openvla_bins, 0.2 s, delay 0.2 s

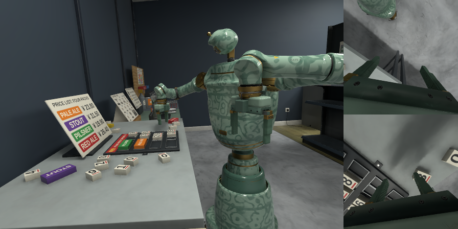R -56 48 1284, 7 98 18, 54 -19 82, 68. L 243 63 601, 6 98 18, 47 13 -87, 110. Base. Camera 1188, -7 -98 -18

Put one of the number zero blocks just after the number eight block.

128 128 128 128 128 128 157 128 128 128 128 128 128 255 143 139 105
